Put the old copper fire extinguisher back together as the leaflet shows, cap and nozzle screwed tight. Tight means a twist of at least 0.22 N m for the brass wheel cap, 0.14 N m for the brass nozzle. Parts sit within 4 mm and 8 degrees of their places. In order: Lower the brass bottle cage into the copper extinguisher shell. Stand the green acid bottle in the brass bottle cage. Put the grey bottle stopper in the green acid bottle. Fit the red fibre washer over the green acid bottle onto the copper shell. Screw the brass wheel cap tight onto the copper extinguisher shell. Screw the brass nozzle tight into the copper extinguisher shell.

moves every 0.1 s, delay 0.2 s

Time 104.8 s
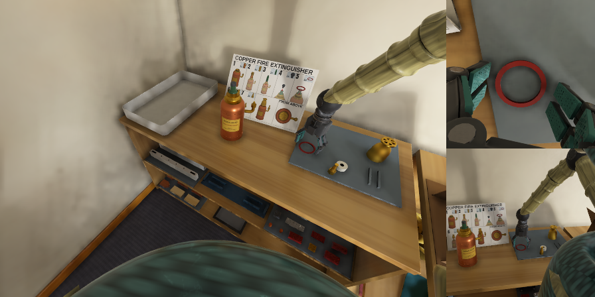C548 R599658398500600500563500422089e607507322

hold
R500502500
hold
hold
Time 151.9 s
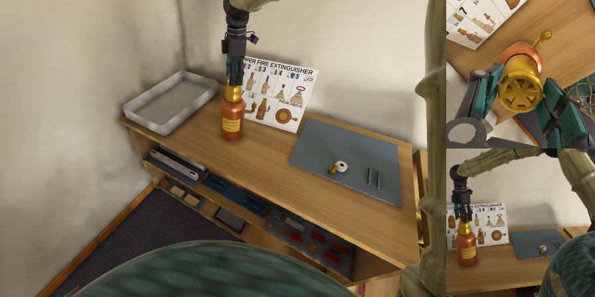C548 R512589425500600501514501401068e560490322

R500497500500501500500
R500487500500502500500
R500476499500499500497
R503467497500491500500
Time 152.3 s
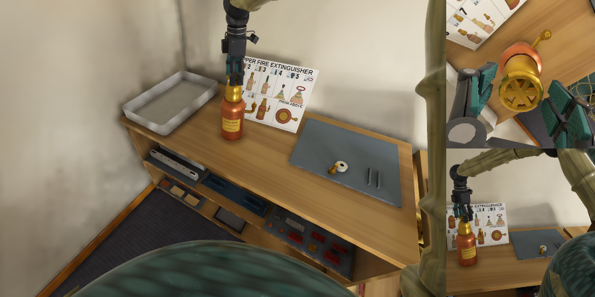C548 R512588425500600501513501401074e560490322

R507467496500485500496e514492492
R511475494500485500500e518494493
R514486491499486500500e520495493
R519493488499485500500e523494492
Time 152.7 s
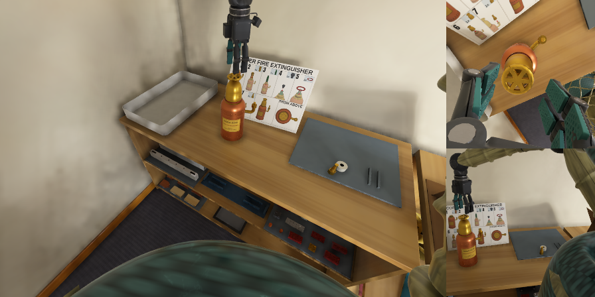C548 R515575424500600501527501404069e563486319

R525499485500483500494e529494489
R532507481500482500500e535495488
R537515478500482500497e540497487
R539522477500482500500e542499487
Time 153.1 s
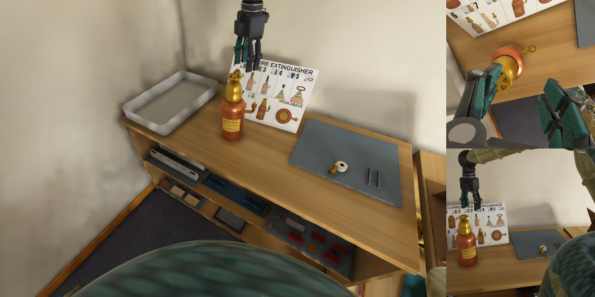C548 R524573418500600501550501413063e574483314

R540526476500483500497e542503488
R540527475499483499500e542505488
R540528475499483499497
R540528476500483500500
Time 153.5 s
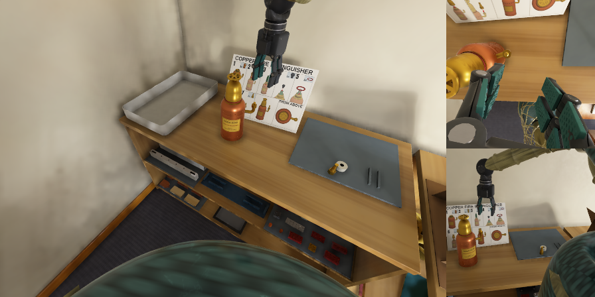C548 R541583408500600501571501430057e592483309

R540528476500483500497e541510486
R540528476499483500500e541513486
R540528476499483500496e539514486
R540528476500483499500e538514484
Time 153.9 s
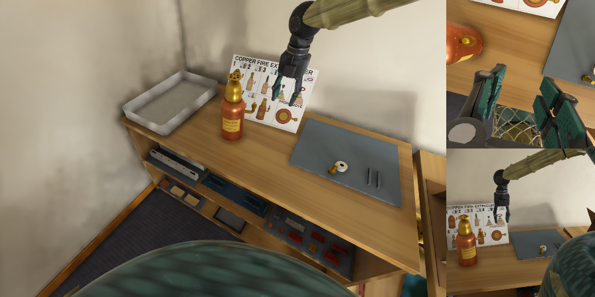C548 R559596397500600501587501451051e610486303

R540528476500483499497e537515483
R540528476500483500500e537517483
R540528476499483500497e536518482
R540528476499483500500e535518481
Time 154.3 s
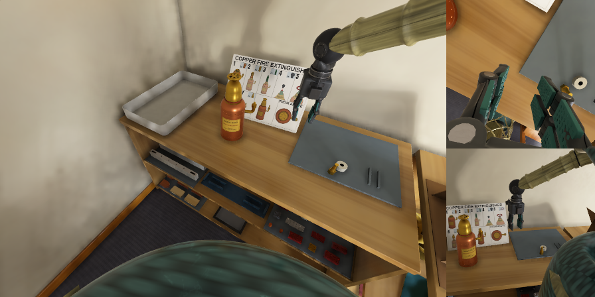C548 R577608387500600501597500475045e627493296

R539528476500484500500e534519479
R539528476500486499500e532519478
R539529476500486499495e531520478
R539529477500485499500e530521477
